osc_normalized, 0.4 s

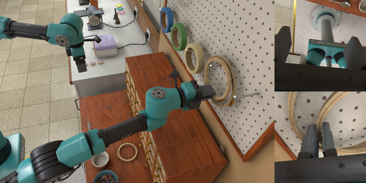R 982 -214 543, 100 -9 0, 0 0 100, 11. L 581 209 453, 0 0 -100, 0 -100 0, 94. Camera 580 -591 1072, 23 64 -73, 94 -33 1

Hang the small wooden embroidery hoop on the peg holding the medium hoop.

[0.018, -0.003, -0.023, 0.000, 0.000, 0.000, 1.00, 0.000, 0.000, 0.000, 0.000, 0.000, 0.000, -1.00]
